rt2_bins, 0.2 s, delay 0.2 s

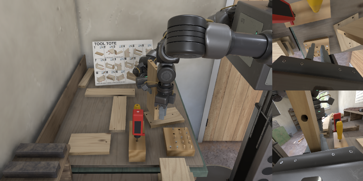R 499 -23 208, -31 95 0, 95 31 -2, 18. L 458 128 175, 0 0 -100, -36 -93 0, 20. Base. Camera 545 883 741, 3 -86 -51, -100 -5 1

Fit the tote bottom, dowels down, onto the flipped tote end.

0 130 129 123 129 128 128 255 128 128 128 128 128 128 208 128 128 128
